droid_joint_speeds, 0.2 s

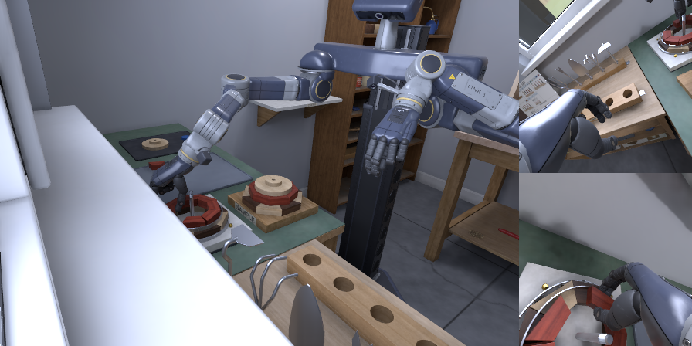R joints 20 89 -97 50 59 -71 73, 707 -212 80, 0 0 -100, 82 -57 0, 25, tips 16 27 125, 23 67 125, 8 67 126, -10 42 56, -22 42 51. L joints 59 94 -58 124 77 -97 61, 413 192 234, 0 0 -100, -100 0 0, 30, tips 15 -24 124, 24 -69 125, 7 -70 125, -10 -40 66, -22 -39 59. Torso joints 480. Base. Camera 1125 443 533, -69 -59 -42, -66 75 4

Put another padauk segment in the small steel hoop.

[0.00, 0.00, 0.00, 0.01, 0.00, 0.00, 0.01, 0.69, 0.000, -0.017, 0.002, 0.000, 0.016, 0.001, 0.002, 0.015, 0.002, 0.000, 0.000, 0.000, 0.000, 0.000, 0.000, 0.00, 0.00, 0.00, 0.00, 0.00, 0.00, 0.00, 0.68, 0.000, 0.000, 0.000, 0.000, 0.000, 0.000, 0.000, 0.000, 0.000, 0.000, 0.000, 0.000, 0.000, 0.000, 0.000, 0.000, 0.000, 0.000, 0.00]
